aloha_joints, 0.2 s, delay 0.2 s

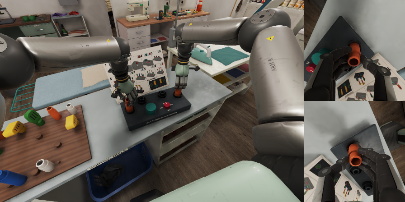R joints 115 33 -136 66 -72 34 -41, 626 -380 999, -6 1 -100, -94 34 6, 26, tips 0 -20 144, 23 17 146, 0 23 147, -23 16 146. L joints 111 -7 -121 65 -66 33 30, 599 -51 999, 1 -2 -100, 69 72 -1, 26, tips 0 22 145, 23 -15 146, 0 -22 146, -23 -15 145. Torso joints 750. Base. Camera 131 -28 1477, 64 -23 -73, -33 -94 0
[1.940, -0.123, -2.115, 1.138, -1.149, 0.568, 0.526, 0.21, 0.000, 0.022, 0.145, 0.023, -0.015, 0.146, 0.000, -0.022, 0.146, -0.023, -0.015, 0.145, 2.006, 0.577, -2.379, 1.156, -1.254, 0.586, -0.718, 0.21, 0.000, -0.020, 0.144, 0.023, 0.017, 0.146, 0.000, 0.023, 0.147, -0.023, 0.016, 0.146, 0.750, 0.000, 0.000, 0.000]

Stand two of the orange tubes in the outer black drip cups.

[1.943, -0.123, -2.113, 1.141, -1.152, 0.568, 0.528, 0.29, 0.000, 0.028, 0.145, 0.023, -0.023, 0.146, 0.000, -0.029, 0.146, -0.023, -0.022, 0.145, 2.011, 0.581, -2.378, 1.164, -1.258, 0.584, -0.718, 0.28, 0.000, -0.027, 0.144, 0.023, 0.024, 0.146, 0.000, 0.029, 0.146, -0.023, 0.023, 0.146, 0.750, 0.000, 0.000, 0.000]
